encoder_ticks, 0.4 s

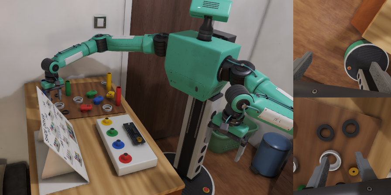R joints 71 62 -79 75 84 -83 -79, 626 -531 92, -3 1 -100, 100 3 -3, 50. L joints 60 73 -43 121 92 -110 45, 453 397 281, 0 0 -100, 0 -100 0, 110. Torso joints 677. Base. Camera 1152 627 833, -65 -58 -49, -70 70 11
2859,2751,1148,2899,2999,1098,1150,50,2732,2879,1556,3427,3094,798,2559,110,677,0,0,2048

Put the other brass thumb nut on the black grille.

2871,2724,1132,2740,3015,1119,839,50,2733,2879,1556,3427,3094,798,2559,110,677,0,0,2048
